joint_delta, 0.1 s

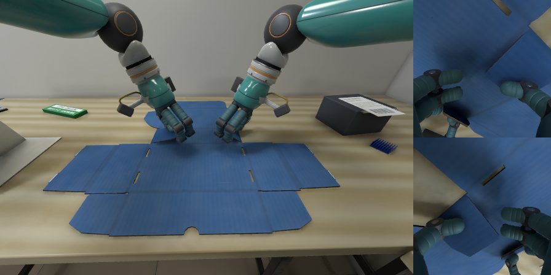R joints 77 39 -71 75 91 -65 -97, 534 -57 819, 0 34 -94, -81 55 20, 42, tips 0 -29 129, 12 29 130, -12 29 130. L joints 84 43 -84 77 101 -57 -97, 532 68 821, 0 -34 -94, 79 57 -21, 42, tips 0 30 129, 12 -30 130, -12 -30 130. Torso joints 475. Base. Head 0 34. Camera 196 0 1046, 82 0 -57, 0 -100 0

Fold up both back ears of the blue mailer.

R509507503505504487546501t500500501i500500500m500500500 L512507498507501486550501t500500500i500500500m500500500 E501500
